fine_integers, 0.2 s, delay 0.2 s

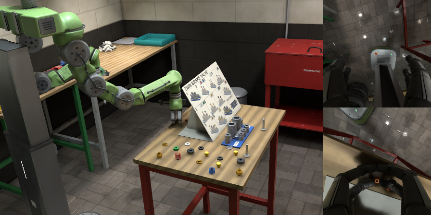R 569 -290 8, 0 0 -100, 76 65 0, 0, tips 19 -8 130, 18 6 130, -18 11 131, -18 -13 131. L 371 116 127, 0 0 -100, 0 -100 0, 126, tips 18 74 147, 18 -74 147, -18 -74 147, -18 74 147. Base. Camera -654 -1503 882, 62 67 -41, 71 -70 -9
56852,-29033,835,-13142,-28512,-4,0,1857,-801,13029,1842,561,13042,-1842,1102,13141,-1842,-1255,13116,37109,11638,12715,-31408,-1,35,12610,1842,7401,14657,1842,-7407,14654,-1842,-7407,14654,-1842,7408,14653,0,0,0

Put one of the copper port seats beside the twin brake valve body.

56575,-29148,9203,-13091,-28567,-16,0,1858,-656,12896,1842,310,12901,-1842,610,12925,-1842,-854,12874,37067,11641,12739,-31413,-1,12,12610,1842,7401,14657,1842,-7407,14654,-1842,-7407,14654,-1842,7408,14653,-4,15,4
